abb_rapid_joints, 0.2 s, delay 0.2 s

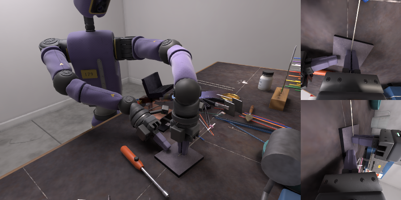R joints 81 -18 -104 56 15 -36 -12, 458 244 23, 68 58 -45, 31 33 89, 0. L joints 107 38 -123 51 113 -73 139, 478 290 21, 0 0 -100, 75 66 0, 1. Torso joints 260. Camera 870 166 370, -90 8 -43, 10 99 -3
T_ROB_R: MoveAbsJ [81.3,-18.3,-103.9,56.3,14.5,-36.0,-12.2], vmax, fine, tool0;
T_ROB_R: g_MoveTo 0.0;
T_ROB_L: MoveAbsJ [106.7,38.1,-122.5,51.0,113.1,-73.5,138.6], vmax, fine, tool0;
T_ROB_L: g_MoveTo 1.4;
Set_torso [259.7];

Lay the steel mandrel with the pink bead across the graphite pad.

T_ROB_R: MoveAbsJ [81.4,-18.1,-104.0,56.8,14.7,-36.3,-12.3], vmax, fine, tool0;
T_ROB_L: MoveAbsJ [109.3,35.1,-120.1,48.2,113.8,-80.7,131.4], vmax, fine, tool0;
T_ROB_L: g_MoveTo 0.3;
